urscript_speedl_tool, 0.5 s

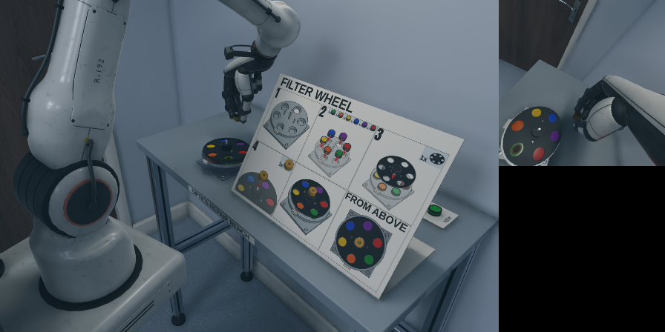R -25 437 981, -2 100 -3, -48 1 88, 12, tips 22 49 176, 34 87 178, 9 77 177, -14 61 80, -31 59 72. Base. Camera 1408, 0 53 85, 100 0 0

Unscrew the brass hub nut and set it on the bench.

speedl(in_tool([-0.068, 0.063, 0.147, 0.00, 0.00, 0.87]), a=5)
rq_move(254)
set_thumb([0.001, 0.003, 0.000])
set_index([0.000, -0.002, -0.002])
set_middle([0.000, 0.000, 0.000])
set_ring([0.000, 0.000, 0.000])
set_little([0.000, 0.000, 0.000])
set_base([0.000, 0.000, 0.000])
